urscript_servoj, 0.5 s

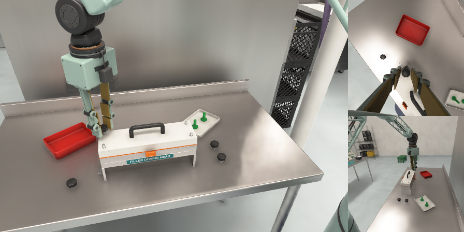R joints 32 38 88 0 54 11, 740 -448 1015, 0 0 -100, -68 -74 0, 38. Torso joints 80. Base. Camera 674 234 1505, -19 -80 -57, -97 23 1
servoj([0.5613, 0.6591, 1.5435, -0.0051, 0.9379, 0.1866])
rq_move(200)
set_torso([0.080])
set_base([0.000, 0.000, 0.0000])

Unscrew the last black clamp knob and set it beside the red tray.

servoj([0.5633, 0.6599, 1.5418, 0.0022, 0.9403, 0.9655])
